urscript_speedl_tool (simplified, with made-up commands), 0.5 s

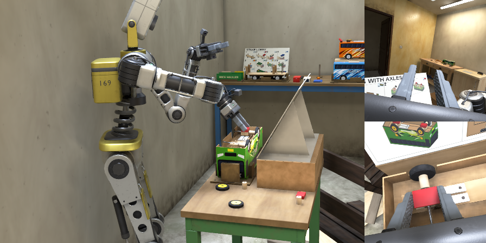R 249 508 2113, 61 77 -21, -33 0 -94, 41. L 163 160 2152, 54 -22 -81, -82 7 -57, 31. Base. Camera 665, -1 22 98, 100 4 0

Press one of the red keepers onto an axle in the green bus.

right: speedl(in_tool([0.020, -0.003, -0.022, 0.03, 0.06, 0.00]), a=5)
right: rq_move(183)
left: speedl(in_tool([0.000, 0.000, 0.000, 0.00, 0.00, 0.00]), a=5)
left: rq_move(183)
set_base([0.000, 0.000, 0.000])
